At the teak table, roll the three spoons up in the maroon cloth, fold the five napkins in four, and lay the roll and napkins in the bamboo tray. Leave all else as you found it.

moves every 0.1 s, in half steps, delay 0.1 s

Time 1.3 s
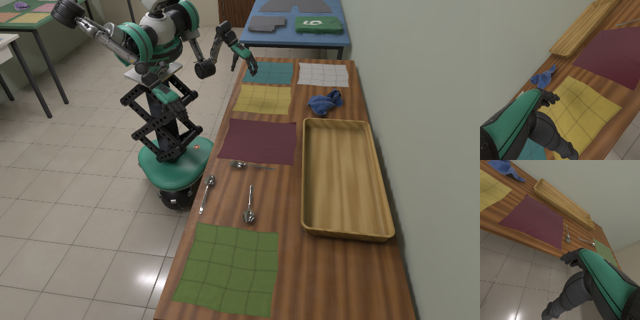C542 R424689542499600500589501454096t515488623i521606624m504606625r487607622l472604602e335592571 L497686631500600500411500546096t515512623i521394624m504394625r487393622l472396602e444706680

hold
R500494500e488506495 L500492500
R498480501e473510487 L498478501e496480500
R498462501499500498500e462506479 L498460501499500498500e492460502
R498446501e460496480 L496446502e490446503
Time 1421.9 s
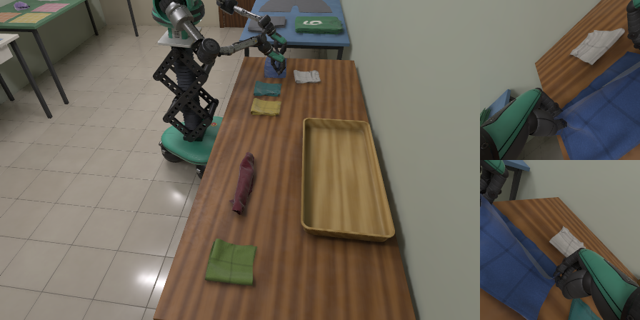C542 R547715685500600500600500505000t515548620i522556625m504551623r488551622l472552609e457659630 L556716743500600500403500524000t515459625i525452625m504451626r487453621l472452609e477660814

R517510498500502509500 L506510499501500506500
R523514497499502512500 L508512498502500508500
R528516497500502513500 L510514497503500510500
R526514498500502513500 L512514498503500510500
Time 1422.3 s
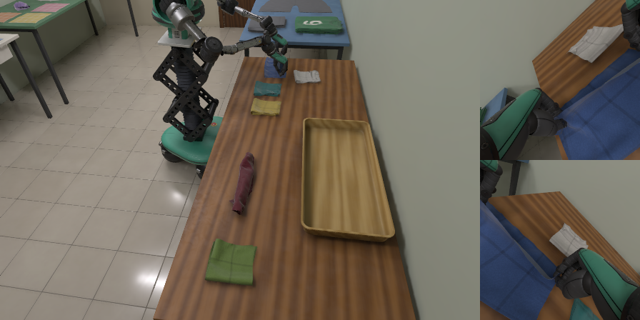C542 R550718685493600500600507503000t515548620i522556625m504551623r488551622l472552609e460659633 L557718743495600501403495523000t515459625i525452625m504451627r487453621l472452609e478660812

R523510497498504510500 L511512499502500508500
R520508499499504507500 L511508499501500506500t503475489
R515504499t501505498i498491497m500501501r500501500l500502500 L508504498t502482492i495508496m500505496r500497500l500497500
R511500499500502500500t500495502i499498499m500505502r500506500l500506500 L508502498t501491497i496503499m500502498
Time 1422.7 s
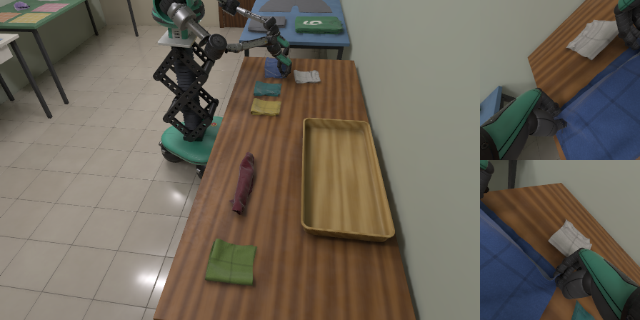C542 R555720685486599500599514501000t515548620i522556625m504552623r488551622l472552609e465658639 L559720742489599502403489523000t515459625i525452625m504451627r487453621l472451609e480660808

R506498499500504500500t500485504i499504500m500509502r500508499l500511500 L506500499t501504499i498492501m500493499r500492500l500492500
R506498499i500502500m500506502r500507500l500506500 L506498499t502499500i499496501m500498499r500497500l500496500
R507498501500504500500t501481503i500509500m500509501r500509500l500507500 L505498497t503505500i499490499m501493499r500493500l500493500
R507498501t500494501i500503500m500502500r500504500l500503500 L507498496t503501500i499492499m500498500r500498500l500497500
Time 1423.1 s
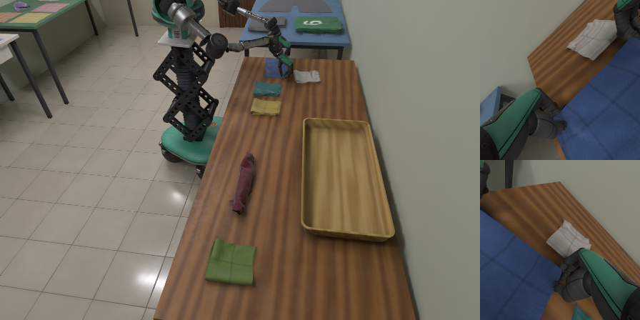C542 R556720684486599500599514499008t515535624i521559625m504559625r488559621l472561609e466657641 L560720742489599502403489523000t513461625i521449626m504447625r487447621l472445609e481660807

R507498501t500493500i500507500m500507500r500507500l500508500 L508498498t502507499i499488497m500493500r500493500l500493500
R507496501t500500499i500501500m500502500r500502500l500503500 L509496500t500502500i500497500m500499500r500498500l500498500
R509496500499502498500t500495500i500507500m500507500r500507500l500507500 L511496499t499506500i500495501m500494500r500493500l500493500
R511494499500502496500t500499500i500502500m500502500r500502500l500502500 L512494498499500498500t499504500i501498501
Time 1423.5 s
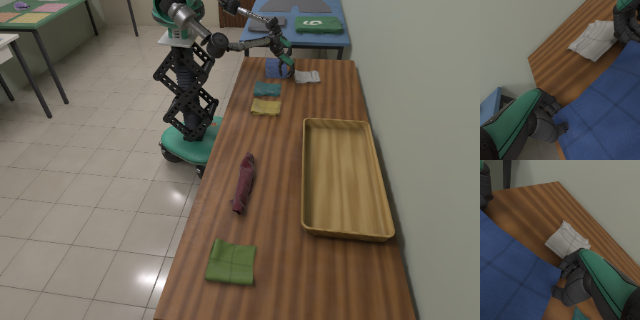C542 R558720685486599501599514498021t515528624i521565625m504565625r488565622l472567609e467657642 L562720742490599502403489523010t516465624i520439625m504441625r487442621l472440609e482659806

R512492498499500494500t500495500i500506500m500506500r500506500l500506500 L516492496500500496500t500509500i500492500m500490500r500490500l500491500
R513488500499500494500t500498500i500502500m500502500r500502500l500502500 L517490498t500502500i500499500m500498500r500498500l501498500
R511486499500500491500t500495500i500504500m500504500r500505500l500504500 L514486497500500496500t500506500i500495500m500494500r500494500l501494500
R506484499500500491500t500497500i500502500r500502500 L509484500498500496500t500503500i500498500m500498500r500498500l500497500
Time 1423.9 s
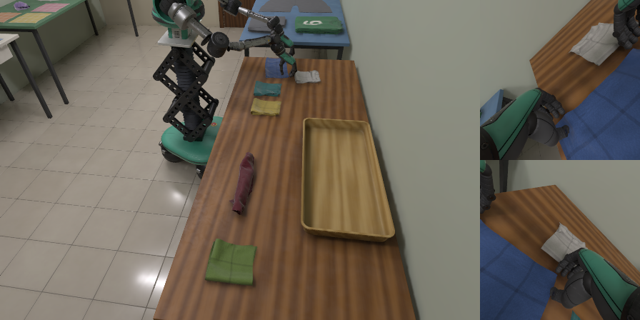C542 R560718684490599500599510497030t515524624i521570625m504570625r488570622l472572609e468657643 L565718741492600502403491523022t515471624i521434625m504435625r487434621l472433609e483659804

R498478496500498491500t500497500i500503500m500503500r500503500l500503500e494492480 L503478501497504495500t500508500i500493500m500492500r500492500l500492500
R493470499501496493500t500498500 L496470502499508494500t500502500i500498500m500498500r500498500l500498500
R488464495500492491500t500498500r500502500l500502500 L493464504498514492500t500505500i500495500m500495500r500495500l500495500
R484464495501492493500t500498500i500502500m500502500l500502500 L490462507498516492500t500502500i500498500m500498500r500498500l500498500e493484535
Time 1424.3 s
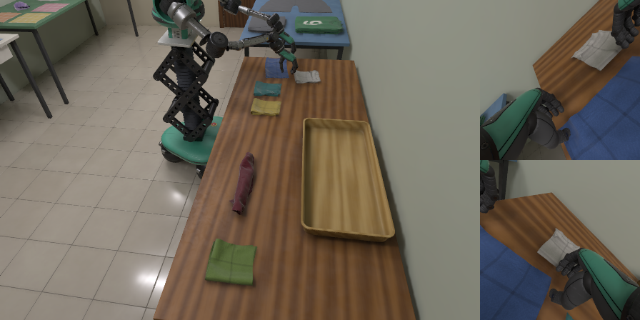C542 R560713684496600500600504499037t515521624i521573625m504573625r488573622l472575609e467655639 L566714741496600501404495527033t515477624i521429625m504429625r487429621l473427609e483658806

R487468493499492494500i500501500r500501500 L492468506496516493500t500504500i500497500m500497500r500497500l500497500
R490476494500494496500m500501500 L493474504498512496500i500498500
R494488497 L496488500499506498500
L498494501
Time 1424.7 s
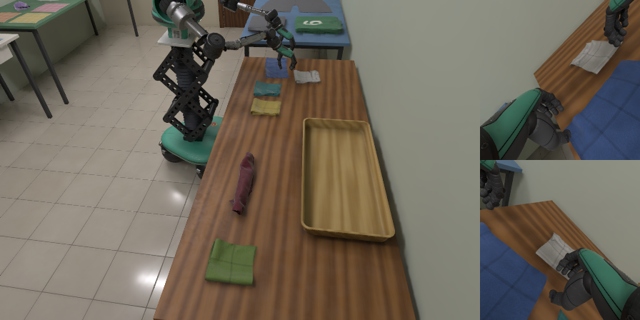C542 R558708683500600500600500504039t515520624i521574625m504575625r488575622l472577610e464654634 L564708742500600500407500536040t515480624i521426625m504426625r487426621l472424609e482655812

hold
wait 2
R497498499 L498500501500502500500
R495498498500498500500 L498500501500506500500
R490496494 L495500503500510500500
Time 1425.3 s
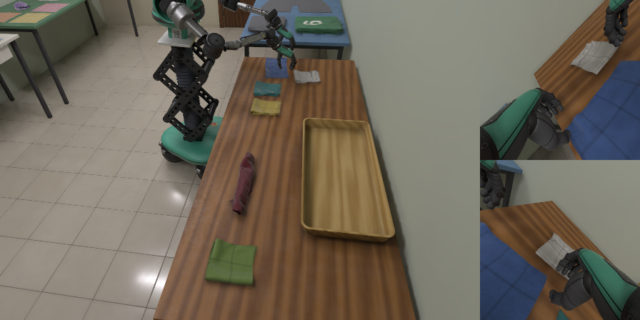C542 R558707683500600500600500504039t515520624i521574625m504575625r488575622l472577610e463654633 L564708742500600500407500537040t515481624i521426625m504426625r487426621l472424609e482655812

R485496492502496499500t500501500i500499500m500499500l500499500 L493500504500514500500
R479496486501496497500t500501500 L491500505501516502500
R475496486501494497500t501500500 L489500506503520501500
R470494482501494497500t500499500 L486500507503524501500
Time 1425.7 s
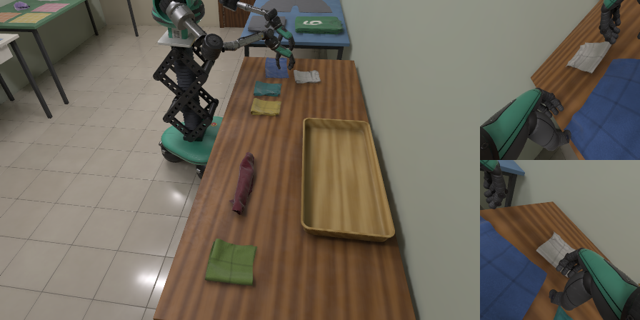C542 R555707681501600500600499507038t515520624i521574625m504574625r488575622l472576609e461654630 L563708743500600500411500545040t515481624i521426625m504426625r487426621l472424609e481654814

R467492481501494497500t500500501r500499500 L483500507501528502500
R463492481501492497500t500501500 L483500507501530502500
R460492480502492499500t500501500 L482500509503532501500
R458492477501492497500 L480502508503536501500
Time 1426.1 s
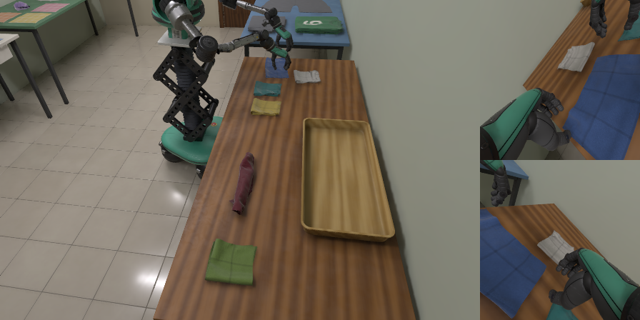C542 R549705678503600501599497511038t515520625i521573625m504574625r488574622l472576609e455654624 L560708744499600502420498560040t515481624i521426625m504426625r487426621l472424609e480653817

R458492475501492497500i500499500m500499500l500499500 L480502508501538502500
R455490474501490497500 L480502508501538502500
R453490475501490497500 L479502511504538503500
R452490473501490497500 L479504511504540503500
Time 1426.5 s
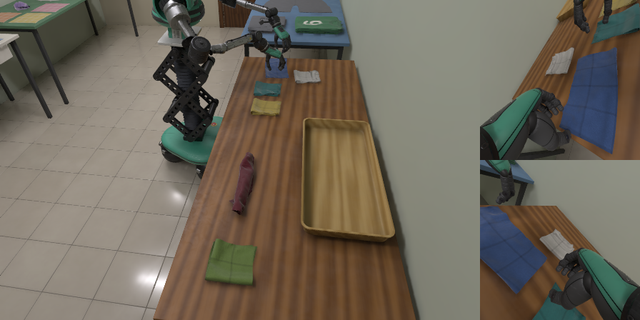C542 R540703673506600501598494517037t515521624i521573625m504573625r488574622l472575609e447652616 L556708746499600504438497579040t515481624i521426625m504426625r487426621l472424609e480651819

R452490473501490497500t500501500r500499500 L478504509504540503500
R454490472501490497500 L478504509503540501500
R453492475501490497500 L478502509503540501500
R455490474501490497500 L478504509502538504500
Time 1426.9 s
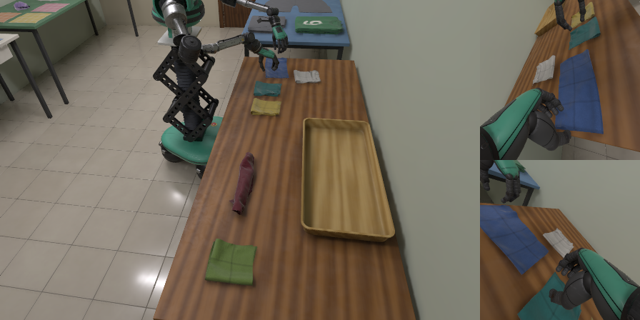C542 R531701667508600502597492524036t515521624i521572625m504573625r488573622l472575609e437647608 L552709748500600506462494592040t515481624i521426625m504426625r487426621l472424609e480650820

R455490474501490497500l500499500 L478504509502538504500
R458490475501490497500i500499500m500499500 L481504510503536501500
R458492477503492496500 L482504509503534501500
R462492479503492496500 L481504507504532503500
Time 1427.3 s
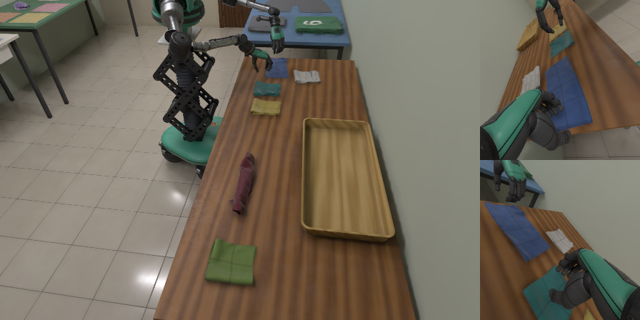C542 R522700662510599503595489530036t515521624i521572625m504573625r488573622l472575609e428640603 L547710750501600508488492599040t515481624i521426625m504426625r487426621l472424609e480650819

R465494480502494499500t500501500r500499500 L481506507504530503500e509494495
R470494482500494500500 L485506506503526501500
R474494484500494500500 L488508506501522502500
R477494487501494497500 L488506504501520502500
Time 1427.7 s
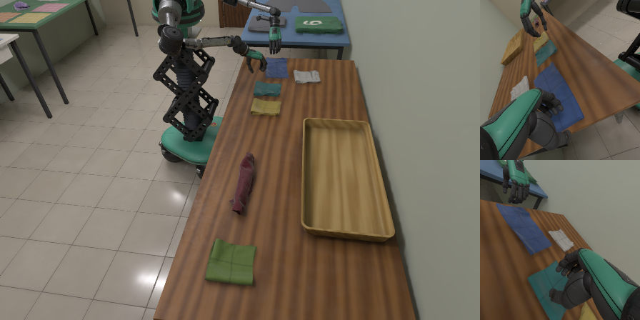C542 R515698658512599504593487535034t515522624i521571625m504572625r488572622l472574609e421633599 L544711752502600510509490599040t515481624i521426625m504426625r487426621l472424609e481650819

R479496491l500499500 L490506503501516502500
R485498492i500499500m500499500 L495506503500510500500
R493498495500498500500 L496508502500506500500
L496514502
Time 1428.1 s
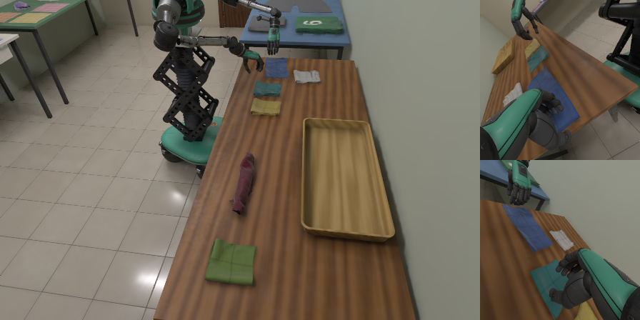C542 R511697656513599505592486537034t515522624i521571625m504572625r488572622l472574609e417628598 L542713752502600510520490597040t515481624i521426625m504426625r487426621l472424609e482650817

L498518501
L500522500
L500522500
L500518500
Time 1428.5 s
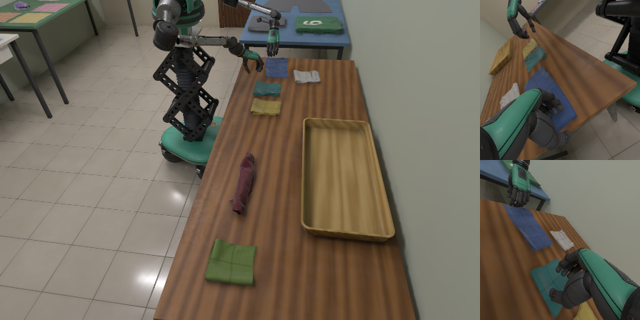C542 R511697656513599505591486538033t515522624i521570625m504571625r488572622l472573610e416628598 L542716753502600510521490597040t515481624i521426625m504426625r487426621l472424609e482651817

L500514500
L500510500
R498500501 L498510501
L498508501
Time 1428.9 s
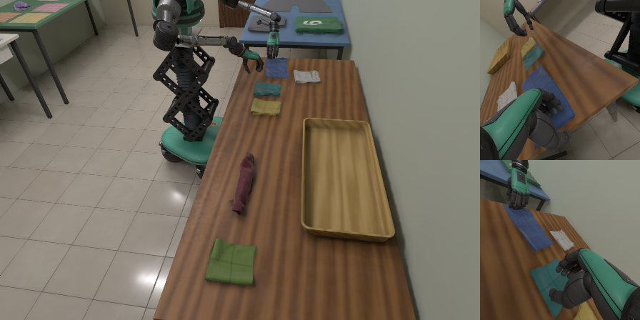C542 R511697656513599505591486538033t515522624i521570625m504571625r488572622l472573610e416628598 L542719753502600510521490597040t515481624i521426625m504426625r487426621l472424609e482652816

L500508500
hold
L500504500
hold
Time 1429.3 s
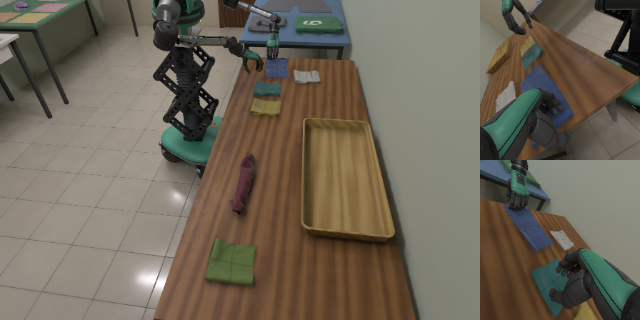C542 R511697656513599505591486538033t515522624i521570625m504571625r488572622l472573610e416628598 L542721753502599510521490597040t515481624i521426625m504426625r487426621l472424609e481653815

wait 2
L496500502
L494500501502496499500
L492502502
L491502500500494500500
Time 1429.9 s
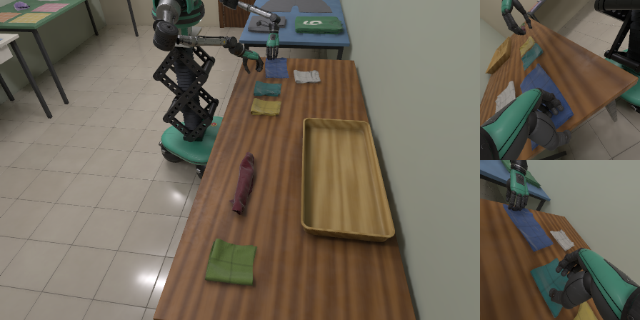C542 R511697656513599505591486538033t515522624i521570625m504571625r488572622l472573610e416628598 L541721753502599510520490597040t515481624i521426625m504426625r487426621l472424609e481653816

L489502501i501500501
L489502501501494502500
L483502502501490502500m500499500
L476502501500486500500i500499500
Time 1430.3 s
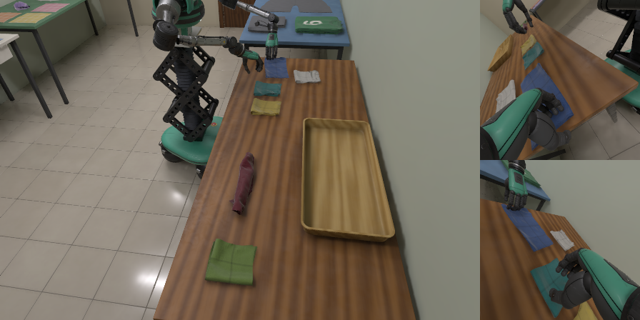C542 R511697656513599505591486538033t515522624i521570625m504571625r488572622l472573610e416628598 L539721753502599510517490598040t515481624i521427626m504426625r487426621l472424609e480653818

L471502501500484500500i500498500
L469502501500484500500
L470502500500484500500
L470502500500484500500i500498500
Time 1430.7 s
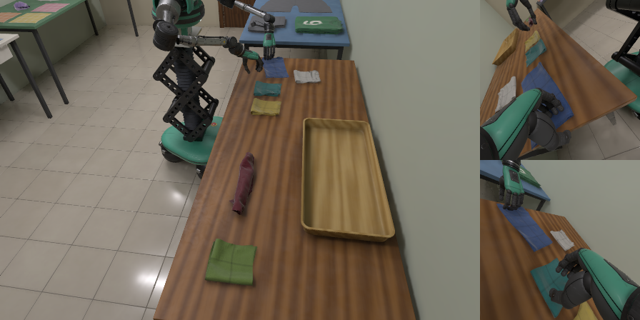C542 R511697656513599505591486538033t515522624i521570625m504571625r488572622l472573610e416628598 L534721753501599510507490599040t515481624i521426625m504425625r487426621l472424609e476653823

L469502496500482500500
L465502493500480500500
L462502493500478500500e482488525
L462502493501478502500
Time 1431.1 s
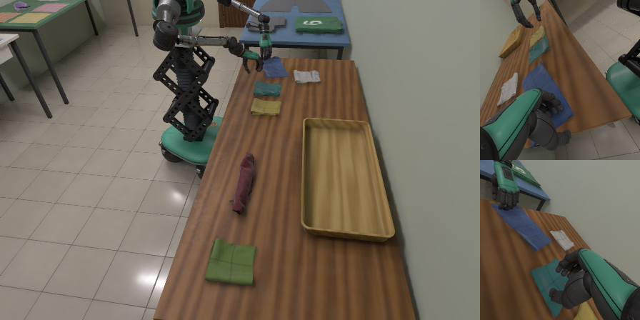C542 R511697656513599505591486538033t515522624i521570625m504571625r488572622l472573610e416628598 L528721752500600510494490599041t515481624i521426625m504425625r487426621l472424609e471652828

L462502493501478502500
L467502493500480500500
L478502496500486500500
hold
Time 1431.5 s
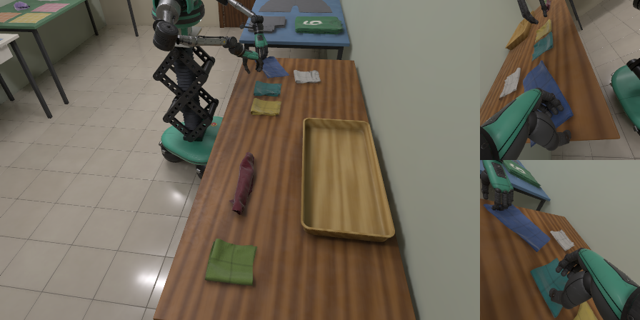C542 R511697656513599505591486538033t515522624i521570625m504571625r488572622l472573610e416628598 L521721751498600510479490597041t515481624i521426625m504425625r487426621l472424609e467650832

hold
hold
L486502494500492500500
L473502487500482500500
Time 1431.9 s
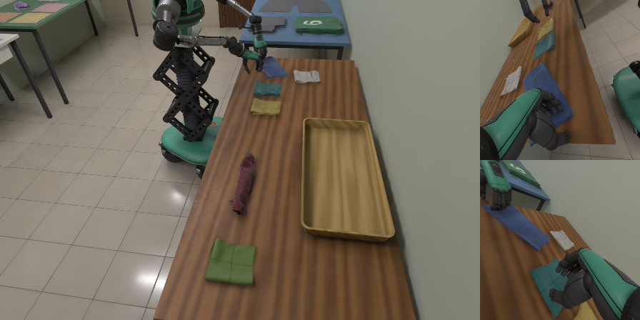C542 R511697656513599505591486538033t515522624i521570625m504571625r488572622l472573610e416628598 L520721750498600509477490597041t515481624i521426625m504425625r487426621l472424609e467650833

L464502483501478502500i501499501
L465500485503476501500
L465502485502476499500
L466502482500476500500
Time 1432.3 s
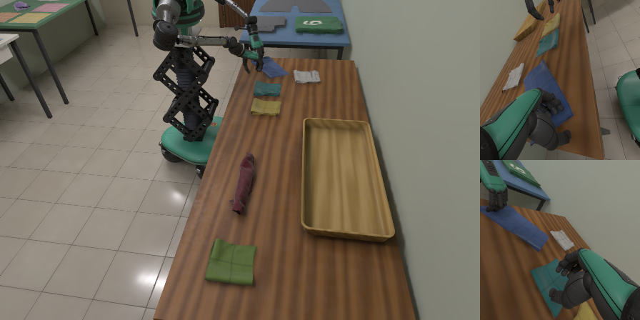C542 R511697656513599505591486538033t515522624i521570625m504571625r488572622l472573610e416628598 L514721747496599509464490593041t515481624i521426626m504425625r487426621l472424609e464650834

L468502478500476500500
L470502473501478502500i500498500
L471504470501478502500
L470504468501476502500
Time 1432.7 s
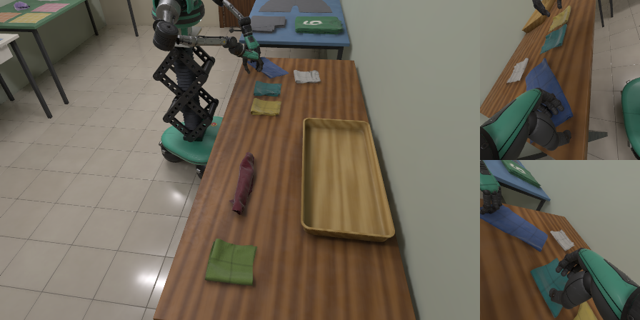C542 R511697656513599505591486538033t515522624i521570625m504571625r488572622l472573610e416628598 L508721743495600509449490585041t515481624i521426626m504425625r487426621l472424609e462653834

L473502469502476499500i500498500
L473502469502476499500
L476502467500476500500i500498500
L477502465500476500500
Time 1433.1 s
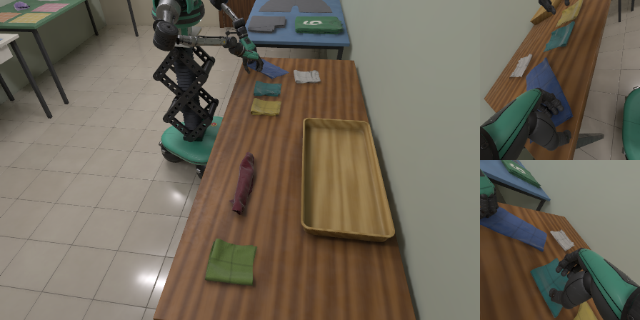C542 R511697656513599505591486538033t515522624i521570625m504571625r488572622l472573610e416628598 L503721737494599508436490576041t515481624i521426625m504425625r487426621l472424609e460658831

L479502464500476500500
L481502463501476502500
L481502463501478502500
L481502465502478499500
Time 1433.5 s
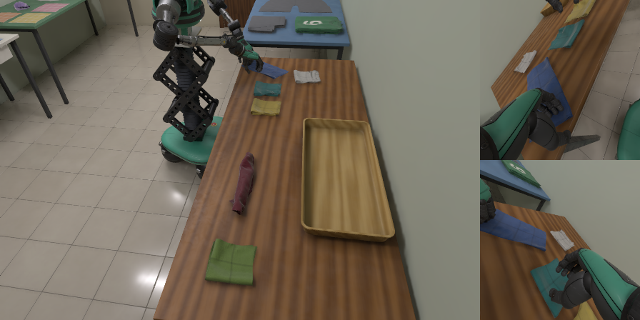C542 R511697656513599505591486538033t515522624i521570625m504571625r488572622l472573610e416628598 L498721730492599506424490564041t515481624i521426625m504425625r487426621l472424609e459665825

L483502464502478499500
L488502464501478502500
L489502463501478502500
L489502463500478500500
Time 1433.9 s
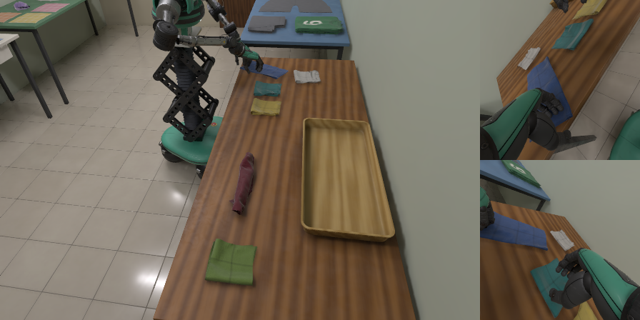C542 R511697656513599505591486538033t515522624i521570625m504571625r488572622l472573610e416628598 L495721723491599505415490552041t515481624i521426625m504425625r487426621l472424609e457672817

L489502463500478500500e499524451
L492502463500478500500
L495502464503480501500
L496502466503480501500
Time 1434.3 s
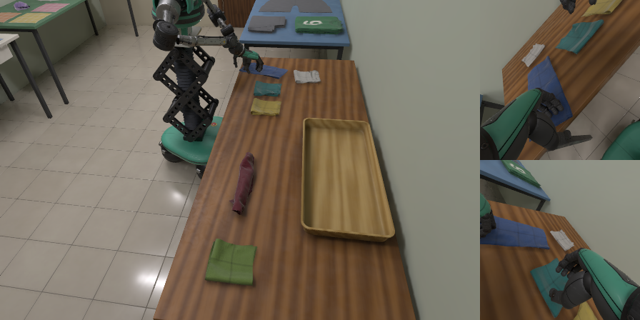C542 R511697656513599505591486538033t515522624i521570625m504571625r488572622l472573610e416628598 L494721716491600503408490539041t515481624i521425625m504425625r487426621l472424609e457677808

L497502468500482500500i501498500
L497502468500482500500
L499502467500482500500
L499502467501482502500
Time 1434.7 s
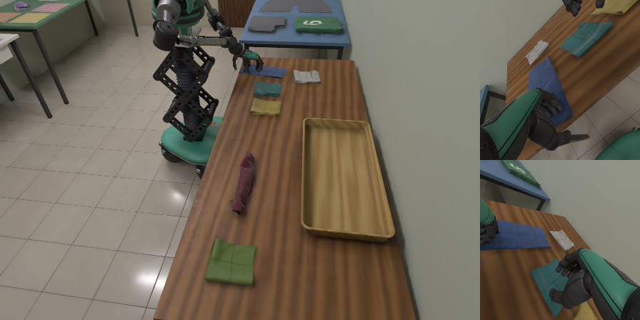C542 R511697656513599505591486538033t515522624i521570625m504571625r488572622l472573610e416628598 L493721709490599502404490526041t515481624i521425625m504425625r487426621l472424609e456681798

L500502470500484500500
L500502475500486500500
L501502477500486500500i500499501m500501500
L502502478501486502500
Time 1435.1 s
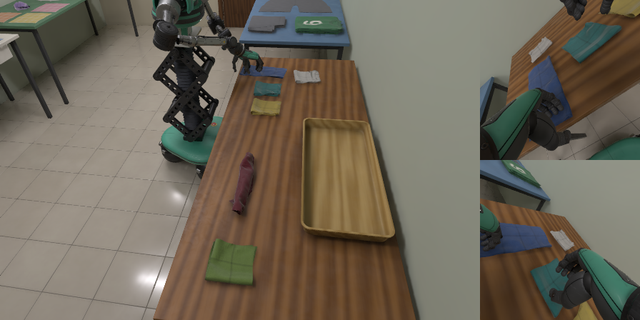C542 R511697656513599505591486538033t515522624i521570625m504571625r488572622l472573610e416628598 L493721703490600501402490515041t515481624i521425625m504425625r487426621l472424609e455683790

L504502478501486502500
L502502478500488500500
L502502486
Lm500499500
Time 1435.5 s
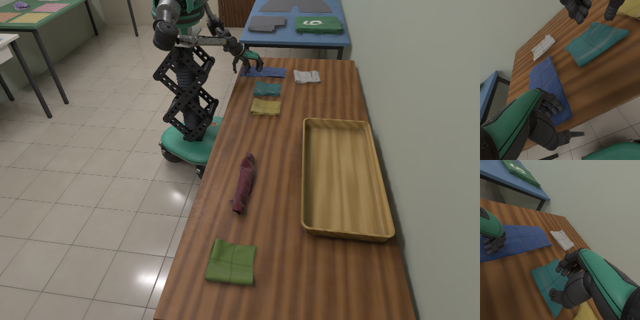C542 R511697656513599505591486538033t515522624i521570625m504571625r488572622l472573610e416628598 L494721699490599500401490505040t515481624i521426626m504426625r487426621l472424609e455684783

hold
hold
L502498499
R498500501i500501500 L502494499
R495502503500498500500 L502486499i500499500
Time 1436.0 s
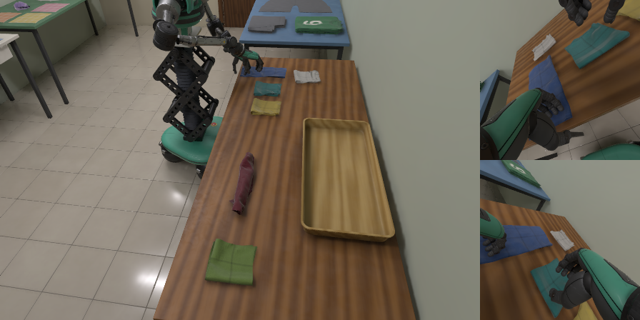C542 R511697656513599505591486538033t515522624i521570625m504571625r488572622l472573610e416628598 L494721698490600500401490504041t515481624i521426626m504425625r487426621l472424609e455684782

R492504506 L500482500i500501499e511496499
R489506510502496499500 L500482500
R488506511501496497500m500501500 L499486503r500499500l500499500
R485508510501496497500 L500490504500502500500
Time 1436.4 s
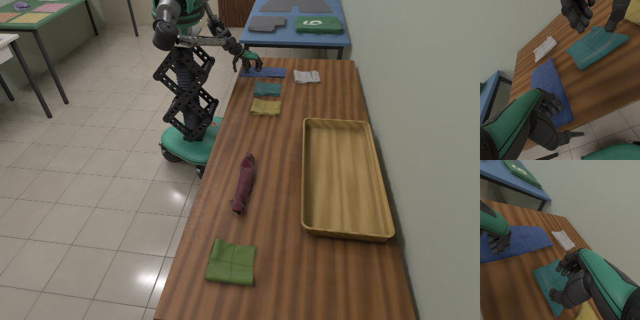C542 R509698657513599506591486539034t515522624i521571625m504571625r488572622l472573610e416628598 L494718698490599500401490505041t515481624i521426625m504425625r487426621l472424609e456683782

R484510513501496497500 L501496506499504498500t500501500i500499500m500499500r500499500l500499500
R483510516502494499500 L501500511498510496500l500499500
R482510518502494499500l501501500 L500500518497514495500i500498500r500499500l500499500
R481510519501496497500 L500500522495518491500t500501500l500499500
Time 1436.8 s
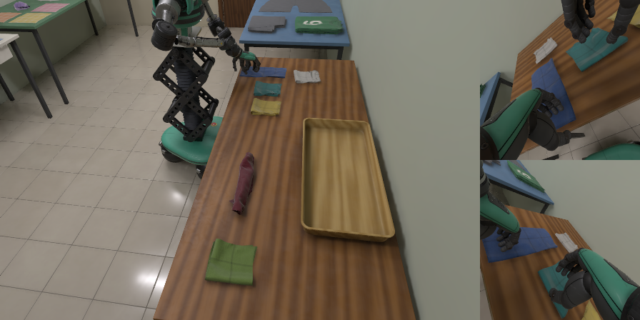C542 R506700660515599507589484542034t515522624i521571625m504572625r488572622l472573610e415627598 L494717699491600500401491508042t515481624i521425625m504425625r487425621l472423609e457683784

R481512519501496497500 L500500527494522489500t500501500m500499500r500498500l500499500
R481512519501496497500 L502500530496526488500l500499500
R482514521501494497500t500499500r500501500 L501500533496528488500t500502500i500499500m500499500l500499500
R483514523 L502500535494530488500m500499500l500499500
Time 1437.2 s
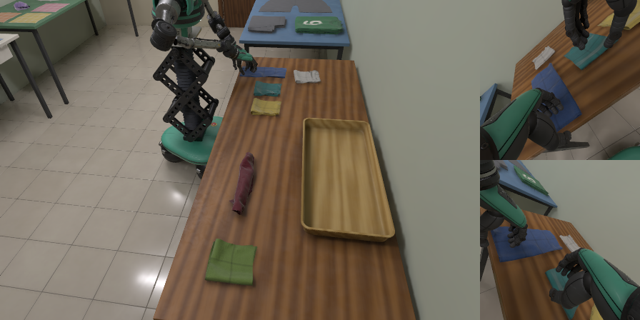C542 R503702663516598508588482545034t515522624i521571625m504572625r488572622l473574610e414628598 L494717704498600498403498523044t515482624i521424625m504424625r487423621l472421609e457682795

R483514524502496499500t500498500i500502500m500502500r500502500l500502500 L502502538494532488500m500499500r500499500l500499500
R483516532 L502502539493532486500l500499500
R480518540501498497500t500498500i500503500m500502500r500502500l500502500 L500502538493530486500t500501500i500499500m500499500l500499500
R480522553501498497500t500497500i500503500m500502500r500503500l500502500 L502500538494530488500l500499500
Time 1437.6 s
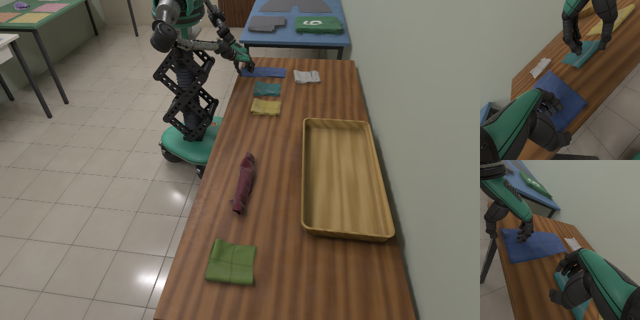C542 R499705668517598509586481547037t515521624i521573625m504573625r488574622l473576610e414630598 L495717711506600494410508543046t515484624i521423625m504423625r487422621l472420609e456676810

R478526561503496496500m500502500l500502500e513544511 L502500535494528488500t500501500i500498500m500499500r500499500l500498500e503454566
R478528570503496496500t500496500i500503500m500503500r500503500l500503500 L503500532494528489500m500499500l500499500
R481528571t500498500 L501502531494524489500t500501500m500499500r500498500l500499500
R482528568501498497500t500496500i500503500m500504500r500503500l500504500 L502500526495520491500m500499500
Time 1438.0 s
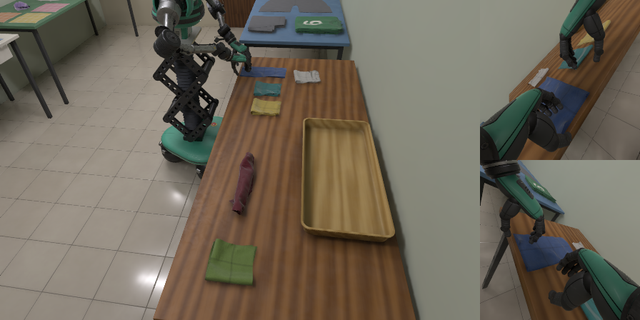C542 R495710680519598511585478548043t515518624i521576625m504576625r488577622l473578610e416639601 L495717718513598488422518559048t515484624i521421625m504422625r487421621l472419609e456668823

R484528560501498497500t500498500m500502500l500502500 L501502520496516493500t500502500i500499500m500499500l500499500
R487526545501498497500t500496500i500504500m500504500r500504500l500504500 L501502515497512495500m500499500
R491524530 L501502511498508496500
R496520513502500499500 L500504504
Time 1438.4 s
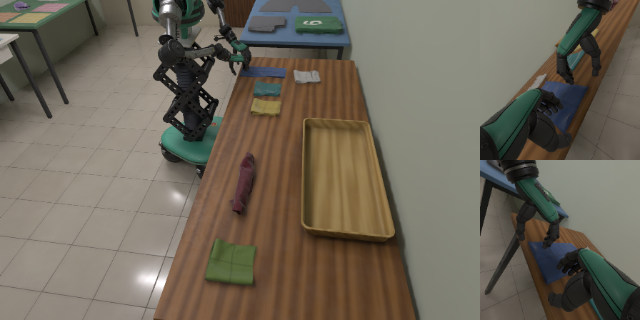C542 R492716692520597512584476549049t515515624i521579625m504579625r488580622l473582610e418650606 L496718722517597483430523568051t514486624i521420625m504421625r487420621l472418609e455662830

R498518505 L501506502500502500500
R500516500 L500510500
R500516500 L500514500
R500516500 L499516498
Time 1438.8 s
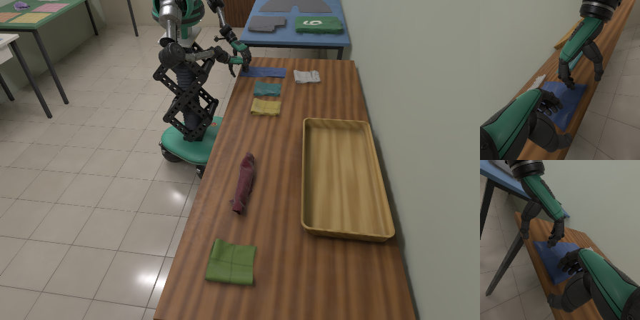C542 R491720694521597512584476549053t515513624i521581625m504581625r488582622l473584610e417654608 L496719723517597483432524569051t514486624i521420625m504420625r487420621l472418609e455661831

R500514500 L500518500
R500512500 L500516500
R500510500 L498514501
R500508500 L500510500
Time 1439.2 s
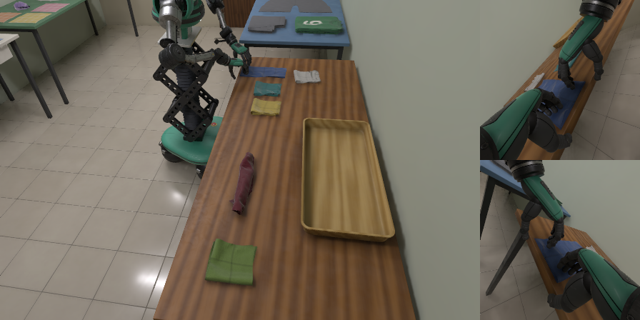C542 R492723694521597512584476549053t515513624i521581625m504581625r488582622l473584610e417655609 L496722723517597483432524569051t514486624i521420625m504420625r487420621l472418609e454663830

L500508500
L500504500
hold
hold
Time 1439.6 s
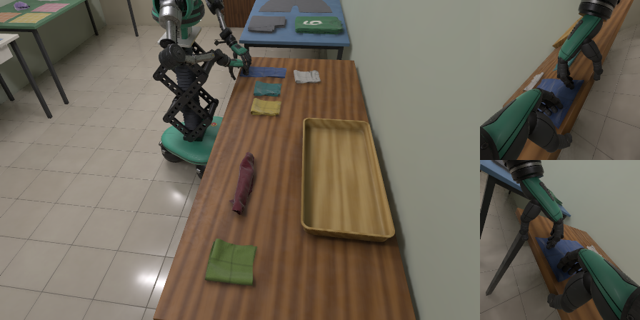C542 R492724694521597512584476549053t515513624i521581625m504581625r488582622l473584610e417656609 L496724723517597483432524569051t514486624i521420625m504420625r487420621l472418609e454663830

R495502503501500497500t500503500i500499500m500499500r500495500l500496500 L494502501496500497500t501498500r500504500l500504500
R488500504502500495500t501509500i500496500m500498500r500494500l500494500 L488502499495500496500t501493499i500503500m500501500r500505500l500505500
R483500507503500494500t500505500i500495500m500495500r500496500l500497500 L484502499495500494500t500497500i500502500m500502500r500502500l500501500
R485500506503500494500t500505500i500495500m500495500r500495500l500497500 L485500497494500492500t500495500i500505500m500505500r500505500l500504500
